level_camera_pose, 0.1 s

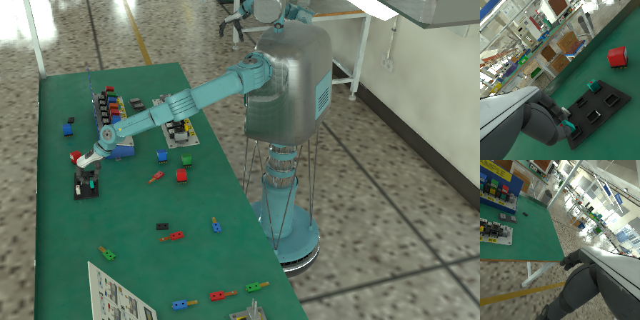R -14 917 2276, 0 100 0, -89 0 46, 96, tips 15 -11 123, 21 104 124, 4 105 125. L -521 1136 1413, 0 100 0, 97 0 25, 8, tips 15 -35 124, 20 -57 125, 4 -58 125. Base. Camera 1993, 2 59 81, 100 -3 0
R497729819500600500411500546096t500500500i500500500m500500500 L370784603500600500597500525008t500500500i500500500m500500500 B500500500

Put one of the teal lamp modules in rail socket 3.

Rt499499500m500501500 L372772607500600500597500525000t501488496i500509497m500503498
